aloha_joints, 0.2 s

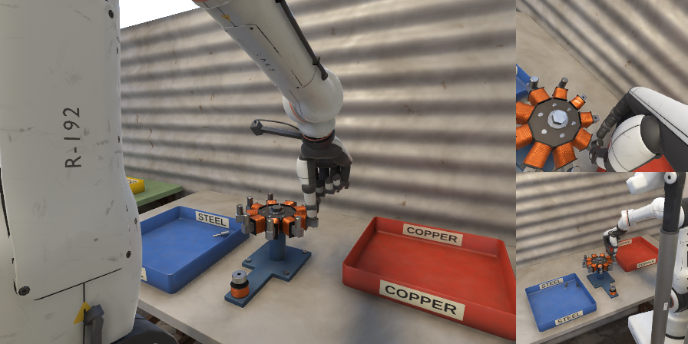R joints -9 0 117 6 32 -29, 595 133 158, 0 -1 -100, 94 34 -1, 7, tips 21 46 177, 22 86 178, 9 62 106, -14 57 94, -30 55 84. Torso joints 519. Base. Camera 33 -207 414, 71 66 -24, 67 -74 -3
[-0.162, 0.000, 2.045, 0.099, 0.551, -0.509, 0.05, 0.021, 0.046, 0.177, 0.022, 0.086, 0.178, 0.009, 0.062, 0.106, -0.014, 0.057, 0.094, -0.030, 0.055, 0.084, 0.519, 0.000, 0.000, 0.000]

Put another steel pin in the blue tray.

[-0.162, -0.001, 2.045, 0.098, 0.550, -0.509, 0.04, 0.021, 0.049, 0.177, 0.022, 0.085, 0.178, 0.009, 0.061, 0.105, -0.014, 0.057, 0.093, -0.030, 0.055, 0.085, 0.519, 0.000, 0.000, 0.000]
